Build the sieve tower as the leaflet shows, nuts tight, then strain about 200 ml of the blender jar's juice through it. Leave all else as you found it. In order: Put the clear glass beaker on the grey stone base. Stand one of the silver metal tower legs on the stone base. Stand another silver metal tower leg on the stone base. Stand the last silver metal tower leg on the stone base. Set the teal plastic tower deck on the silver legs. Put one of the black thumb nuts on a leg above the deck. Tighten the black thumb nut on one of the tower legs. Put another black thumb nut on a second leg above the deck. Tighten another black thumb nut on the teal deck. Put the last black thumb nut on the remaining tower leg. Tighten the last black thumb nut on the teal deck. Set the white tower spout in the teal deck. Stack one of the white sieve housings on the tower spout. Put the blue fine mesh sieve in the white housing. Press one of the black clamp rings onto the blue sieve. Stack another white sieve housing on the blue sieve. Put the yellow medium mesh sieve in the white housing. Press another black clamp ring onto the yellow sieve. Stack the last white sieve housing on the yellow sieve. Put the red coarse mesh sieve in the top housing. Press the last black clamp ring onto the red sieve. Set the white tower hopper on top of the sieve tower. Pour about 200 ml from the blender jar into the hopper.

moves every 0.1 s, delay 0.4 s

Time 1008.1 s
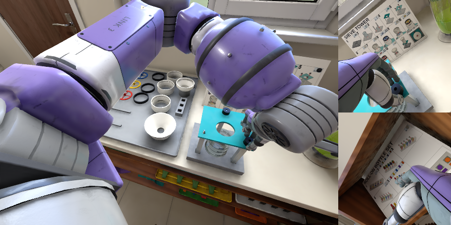C546 R583602196561500579579500439096t515488623i521606624m504606625r487607622e489567130 L558583301501600500457501410029t515475625i524431626m507431625r490460566e498515331 E550546

Lt500494498i499504499m499502499
Lt501489497i499505498m499504498r500500497
L500500500500513500500t501487496i499506498m500505498
L500500500500534500500t501490497i499505498m500504498r500500497
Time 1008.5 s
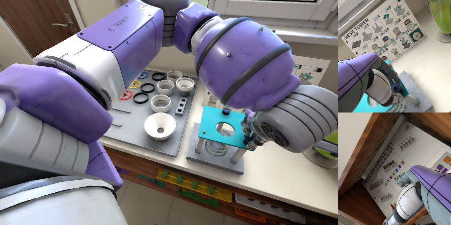C546 R583602196561500579579500439096t515488623i521606624m504606625r487607622e489567130 L558583301501600500456501410022t515472625i524436626m507435626r490460566e497515332 E550546

L499500501500548500500t500492498m500503499r500500497e452501517
L499500501500553500500
L500500500500552500500t499491498m500504499r500500497e456501509
L500500500500549499500t499489497i499506498r500499497
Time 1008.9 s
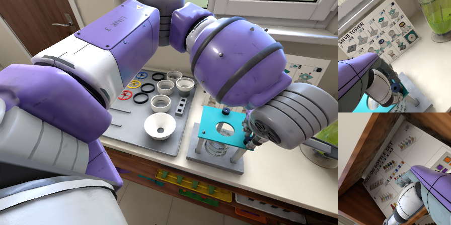C546 R582602196561500579579500439096t515488623i521606624m504606625r487607622e489567130 L558583301501600500443500418019t516470624i524436626m506436625r490460563e495515333 E550546

L500500500499545499500e476490501
L500500500499539500500r500499498
L501500501500535500500r500499498
L501500501500534499500e502502500
